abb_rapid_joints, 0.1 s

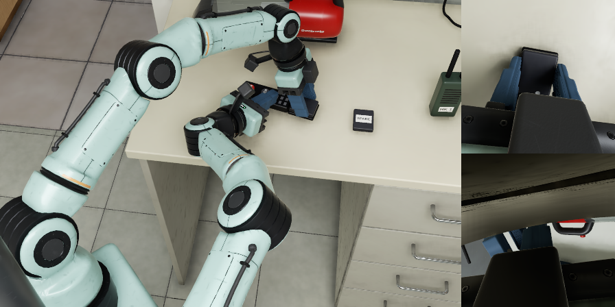R joints -26 85 34 69 32 -65 114, 538 278 37, 93 19 -32, -20 98 0, 0. L joints 12 56 9 50 -12 61 -64, 594 227 26, 16 -26 -95, -85 -52 0, 43. Torso joints 338. Camera 21 -360 1013, 30 48 -82, 81 -59 -5
T_ROB_R: MoveAbsJ [-25.7,85.1,33.7,69.5,32.3,-64.5,114.2], vmax, fine, tool0;
T_ROB_R: g_MoveTo 0.0;
T_ROB_L: MoveAbsJ [11.7,56.2,9.4,49.8,-12.3,61.3,-63.9], vmax, fine, tool0;
T_ROB_L: g_MoveTo 42.7;
Set_torso [337.8];

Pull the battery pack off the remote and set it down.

T_ROB_R: MoveAbsJ [-25.6,85.6,33.7,69.0,33.2,-63.8,113.6], vmax, fine, tool0;
T_ROB_L: MoveAbsJ [11.3,56.0,9.4,48.2,-12.3,63.0,-63.8], vmax, fine, tool0;
T_ROB_L: g_MoveTo 33.0;
